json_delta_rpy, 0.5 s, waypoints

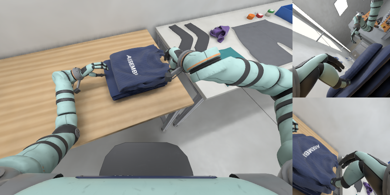R 479 -91 1002, 31 12 -94, 93 17 33, 40, tips 13 13 104, 18 66 105, 3 66 105. L 542 222 888, 30 -77 -56, -20 52 -83, 32, tips 12 -17 105, 18 -61 105, 4 -62 105. Base. Head 0 53. Camera 142 0 1329, 48 0 -88, 0 -100 0

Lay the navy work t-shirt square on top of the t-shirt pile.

{"right": {"position": {"x": 0.3, "y": -0.2, "z": -0.2}, "rotation": {"roll": -0.1, "pitch": 0.0, "yaw": 0.0}, "thumb": {"thumb_x": -0.2, "thumb_y": -0.7, "thumb_z": 0.0}, "index": {"index_x": 0.0, "index_y": -0.1, "index_z": 0.0}, "middle": {"middle_x": -0.2, "middle_y": 0.1, "middle_z": -0.3}}, "left": {"position": {"x": 11.8, "y": -31.1, "z": -7.2}, "rotation": {"roll": -0.1, "pitch": -0.4, "yaw": 0.0}, "thumb": {"thumb_x": 0.3, "thumb_y": 1.7, "thumb_z": -0.4}, "index": {"index_x": 0.0, "index_y": 0.0, "index_z": 0.6}, "middle": {"middle_x": 0.0, "middle_y": 0.1, "middle_z": 0.0}}}
